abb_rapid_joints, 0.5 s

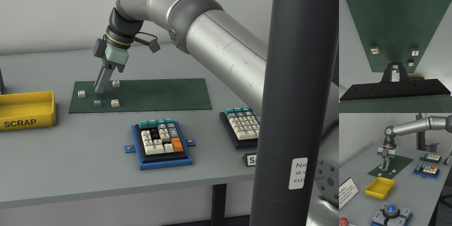R joints -21 78 -21 32 46 70 89, 747 282 31, 1 40 -92, -100 -3 -2, 17. Torso joints 515. Camera -424 318 647, 84 -15 -51, -18 -98 0
MoveAbsJ [-20.9,77.5,-20.7,32.3,45.7,69.7,89.1], vmax, fine, tool0;
g_MoveTo 17.5;
Set_torso [515.1];

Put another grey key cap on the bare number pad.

MoveAbsJ [-26.1,63.3,-21.2,56.0,37.3,71.7,51.4], vmax, fine, tool0;
g_MoveTo 14.0;
